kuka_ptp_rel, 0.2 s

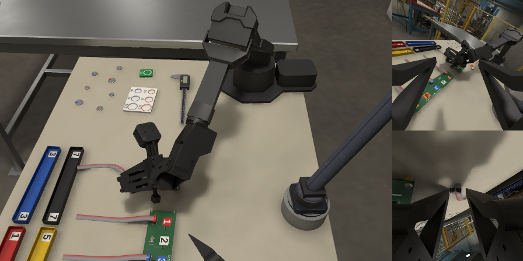R joints 65 44 74 -45 77 144, 394 -83 19, 58 -40 -71, 77 54 32, 26. L joints 35 -23 154 132 45 56, 276 192 204, 40 -91 -12, -83 -41 38, 66. Camera 242 434 731, 0 -69 -72, -100 1 -1

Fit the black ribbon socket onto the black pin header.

R: PTP_REL {A1 0.01, A2 -0.01, A3 0.06, A4 0.02, A5 -0.01, A6 0.08}
R: GRIP(21.3)
